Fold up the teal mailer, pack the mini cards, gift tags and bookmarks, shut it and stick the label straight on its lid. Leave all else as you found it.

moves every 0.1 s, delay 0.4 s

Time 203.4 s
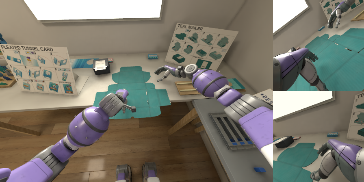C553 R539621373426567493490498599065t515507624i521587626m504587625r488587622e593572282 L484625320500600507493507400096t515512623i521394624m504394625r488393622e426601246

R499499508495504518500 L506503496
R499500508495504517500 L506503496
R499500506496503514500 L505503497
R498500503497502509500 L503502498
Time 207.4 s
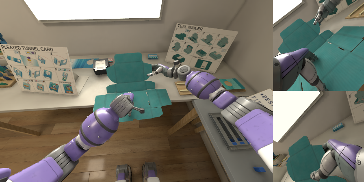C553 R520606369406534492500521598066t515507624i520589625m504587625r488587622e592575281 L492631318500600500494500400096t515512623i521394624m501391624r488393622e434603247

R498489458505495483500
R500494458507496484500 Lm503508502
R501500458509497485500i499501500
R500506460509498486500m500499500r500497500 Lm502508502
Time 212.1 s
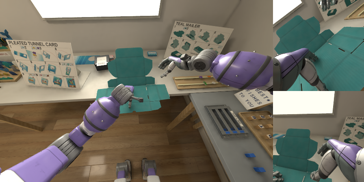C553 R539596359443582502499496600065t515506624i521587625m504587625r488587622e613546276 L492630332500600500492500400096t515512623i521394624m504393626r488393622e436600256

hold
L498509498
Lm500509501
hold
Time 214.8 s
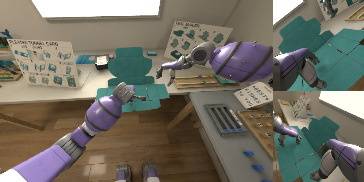C553 R538601342493598483432507573065t515506624i521587625m504587625r488587622e609543282 L492626328500600500497500400065t515493624i521413625m504413625r488412622e437601254

R471521503505481497500 L491494489511500500500
R472520504505482497500 L490495489511500500500
R475520504504484498500 L492498488512500499500
R479520504503486498500 L493502486514500499500e484499471
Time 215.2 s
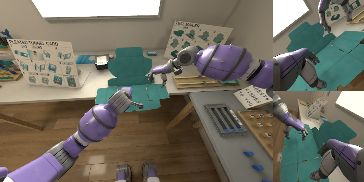C553 R529608343501599488417508555065t515506624i521587625m504587625r488587622e603546287 L489624325501599512497512401065t515493624i521413625m504413625r488412622e433602248

R485521504502491499500 L496508483517499500500e486498466
R490521505501494500500 L497512482519499500500e490498461
R493520505500496500500 L499515481519500499500
R494519504500497500500 L499516483517501499500
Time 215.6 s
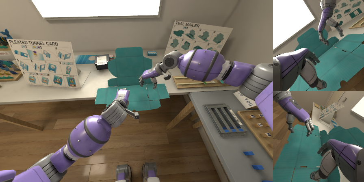C553 R518616345507600495406508533065t515506624i521587625m504587625r488587622e592551294 L486621321501596529497529404065t515493624i521413625m504413625r488412622e426602238

R496515503501498500500 L500515489511501500500
R498513502 L500515496506500500500
R500511501 L500515500
R501510500 L499513502
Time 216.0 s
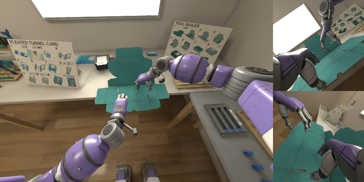C553 R513625347509600497403509522065t515506624i521587625m504587625r488587622e585556297 L484625314502585552498552415065t515493624i521413625m504413625r488412622e422602223

R502512500 L499511503
R502513499i500502501m500503501 L500508503
Ri500503501 L500504502
Ri500504501m500505501
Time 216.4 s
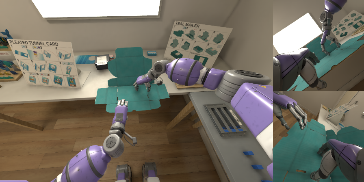C553 R511630348508600499402508520064t515506624i521586625m504585625r488587622e582559298 L484631312502579562498562421065t515493624i521413625m504413625r488412622e423602217

Ri499505501
Ri499506501m500505501
Rm500505501
Ri499507500
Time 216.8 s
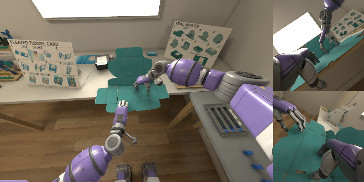C553 R511630349505600499402505521063t515506624i521584625m504584625r488587622e582560297 L484635313502579562498562421065t515493624i521413625m504413625r488412622e423602217

Ri499507500m500504501 L500500503
Ri499508500m500504501
Ri499508500
Ri499509500 L499501502
Rm500504501
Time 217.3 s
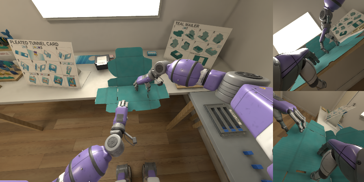C553 R511630349505600499402505521064t515506624i521584626m504586625r488587622e582560297 L484635313502579561498562421065t515493624i521413625m504413625r488412622e423602217

Ri499510499
Rm500504501 L499499506
L498498512
Ri499510499 L498493516499500500500
L498487516496500500500e496500516
Ri498511500 L498480513494500500500e494499518
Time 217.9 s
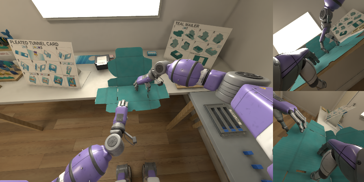C553 R511630349505600499402505520064t515506624i521585626m504587625r488587622e583560297 L484635313502579561498562421065t515493624i521413625m504413625r488412622e423602218

Re495499504 L498475510492500500500e494498519
Rm499504502 L498473513489500501500
L499474519485500501500t500496500
Ri500507499m500502501 L499478526484500501500t501494500
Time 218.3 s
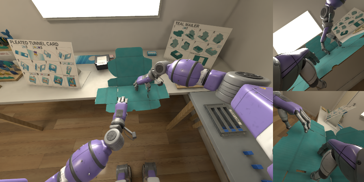C553 R511630349505600500402505521065t515506624i521587625m504587625r488587622e583560297 L483631319502581559498559419066t515494624i521413625m504413625r488412622e422602224

Rm500501501 L498483531485500500500t501493500
Ri501506499 L498490533487500500500t502492501
Rm501500502 L498497532490500500500t502491501e507492536
Ri501505500 L498502530493500500500t502490501
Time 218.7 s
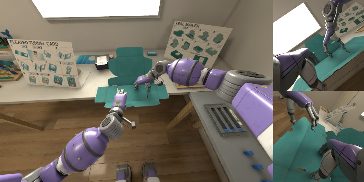C553 R511630349505600500402505521067t515506624i520589626m503589625r488587622e583559298 L483622323501589546497546411070t514498624i521413625m504413625r488412622e422602233

Ri501503500m501499502 L497507526t502488501
Ri501499500 L497511521t502488500
Ri501498500 L498511517500500500500t502490500
Ri501497500m501499502 L498509512
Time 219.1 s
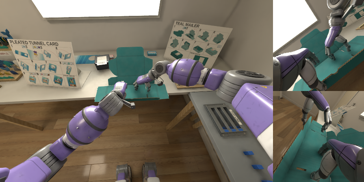C553 R511630349505600500402505521068t515506624i520590625m503589625r488587622e583559298 L482618334501596529497529404071t514499624i521413625m504413625r488412622e425599249

Ri500496500 L499504506500499500500
Ri500495500 L500498497499499500500
Ri500495501 L501490488498500500500t501495500
Ri500495501 L498482480496500498500
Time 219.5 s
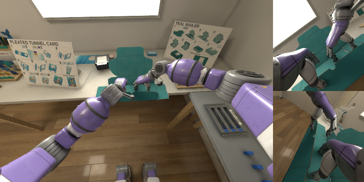C553 R511630349505600501402505521069t515506624i521593625m504588625r488587622e583559298 L481620342501597526496526403063t515491624i521413625m504413625r488412622e427598255

Ri500495501 L493475475494500495500t500497500
Ri500494500m501500502 L488474474493501492500
L485476476493502491500t499500500e477492492
Ri500493500 L488483484495501493500t499504500e481492494
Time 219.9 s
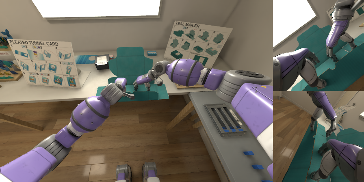C553 R511630349505600501402505521067t515506624i521590625m504587625r488587622e583559297 L481619340501597524496524403062t516490624i521413625m504413625r488412622e427598255

Ri500494501 L494493493t499505500e491496497
hold
Rm501501502 L500501501
Lt500501500
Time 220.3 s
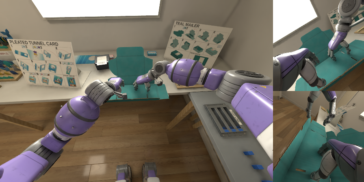C553 R510630349505600500402505521066t515506624i521588625m504587625r488587622e583559297 L478608329512598515496516401060t516488624i521413625m504413625r488412622e420596251

R504513499 Lt500501500
R504513502
R504513505
R505513507
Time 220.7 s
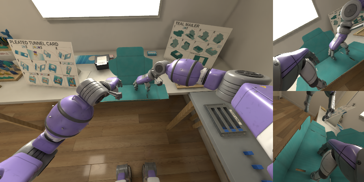C553 R510630349505600500402505521065t515506624i521587626m504587626r488587622e582559298 L476606327514598514497514401064t515492624i521413625m504413625r488412622e417595251

R505513506i498499499m499504501
R505513503
Ri498501499m498506501
Ri498501501
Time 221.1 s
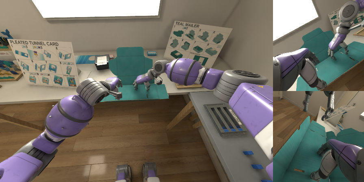C553 R510630351505600500402505520063t515506624i522584626m506584626r488587622e581559298 L476606327514598514497514401065t515493624i521413625m504413625r488412622e418595251

Rm497507502
Ri498501501 L493504508499501498500
Ri498502501m497506502 L483509517498501496500
Ri498502500 L472514527496501493500
Ri499502500 L465518534496502491500
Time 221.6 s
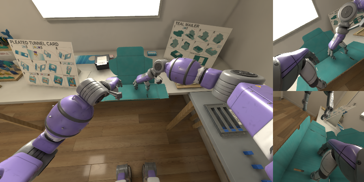C553 R510630352505600499402505520063t515506624i521584625m505585625r488587622e580559299 L476606327514598514497514401065t515493624i521413625m504413625r488412622e417595251

Rm498504501 L459519538496502490500
Ri499502500 L458519539496502490500
Ri499503500 L458519539495501490500
L458520540495501490500
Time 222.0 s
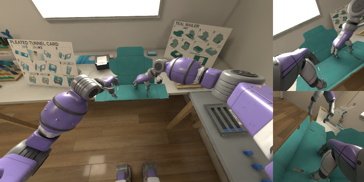C553 R510630352505600500402505520065t515506624i521585626m504588625r488587622e580559299 L468610335521597509496510401065t515493624i521413625m504413625r488412622e414593251

L460520539496502490500
Rm500502502 L465520537496502491500
Ri499503500m500501502 L483519528497501494500
L511516515498500497500
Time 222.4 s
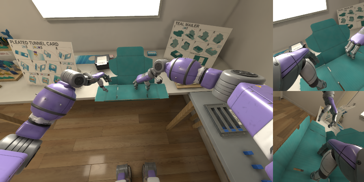C553 R510630352505600500402505520066t515506624i521586626m503589625r488587622e580559299 L451618350536593502494504400065t515493624i521413625m504413625r488412622e408587254

Rm500501502 L524510496
Ri499504500m500501502 L522500480500500500500
L518492471
Ri500503499m500500501 L520486471
